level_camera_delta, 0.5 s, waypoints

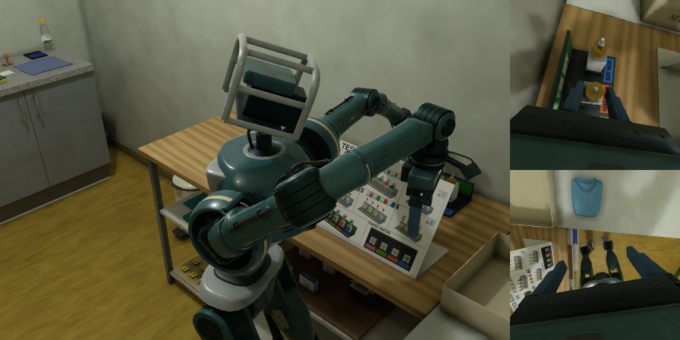R 313 628 879, 0 100 0, -47 0 -88, 110. L 584 963 1625, 41 76 -49, -76 -1 -66, 41. Base. Camera 1073, -2 50 87, 100 4 0

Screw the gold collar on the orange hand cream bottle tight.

R500500499 L502498499524486522499 B500500500
